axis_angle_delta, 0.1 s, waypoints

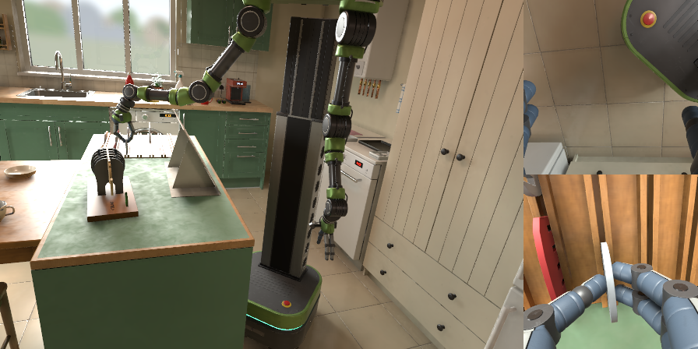R 288 -774 958, -10 10 -99, -70 70 14, 2, tips 0 -11 145, 12 8 146, -12 8 146. L 145 265 629, 8 5 -100, -82 -56 -10, 126, tips 0 75 145, 12 -74 147, -12 -74 147. Base. Camera 1456 514 1427, -86 -39 -34, -44 89 9

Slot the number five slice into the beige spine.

right position: -0.1 0.0 0.7; rotation: -0.14 -0.06 0.99 0.6; gripper: 0.1; thumb: 0.0 2.4 -1.4; index: 0.0 -1.7 -0.9; middle: 0.0 -1.9 -0.9
left position: 0.1 0.1 0.0; rotation: 0.16 -0.45 0.88 0.3
base: 0.0 0.0 0.0
